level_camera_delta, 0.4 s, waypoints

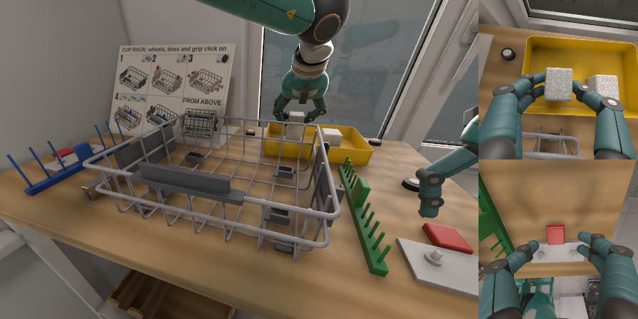R 301 180 163, -4 99 -11, 95 0 -32, 60, tips 0 -39 145, 12 38 146, -12 38 146. L 148 140 450, 14 82 56, 97 -1 -23, 34, tips 0 26 145, 12 -25 146, -12 -25 146. Base. Head 16 30. Camera 231, 0 50 86, 100 0 0

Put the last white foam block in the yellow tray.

R500500500500500500501t500499500i500501500m500500500 L499505499500500500485t500492498i500506498m500506498 B500500500
